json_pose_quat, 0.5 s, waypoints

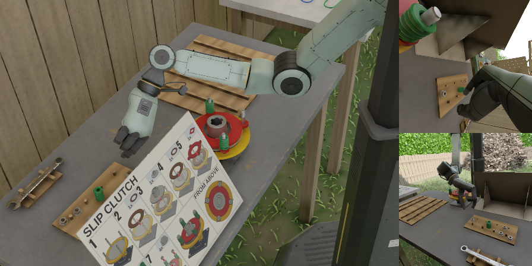R 97 692 105, 6 57 -82, -99 11 1, 15, tips 19 32 149, 20 81 150, 8 52 90, -13 49 80. Base. Camera -979 540 1149, 72 -3 -69, -11 -99 -6
{"arm": {"position": [0.097, 0.692, 0.105], "rotation": [0.221, -0.636, 0.710, 0.204], "gripper": 0.015, "thumb": [0.019, 0.032, 0.149], "index": [0.020, 0.081, 0.150], "middle": [0.008, 0.052, 0.090], "ring": [-0.013, 0.049, 0.080]}, "base": [0.000, 0.000, 0.000]}

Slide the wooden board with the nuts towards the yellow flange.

{"arm": {"position": [0.088, 0.729, 0.061], "rotation": [0.227, -0.636, 0.709, 0.203], "thumb": [0.020, 0.032, 0.149]}}
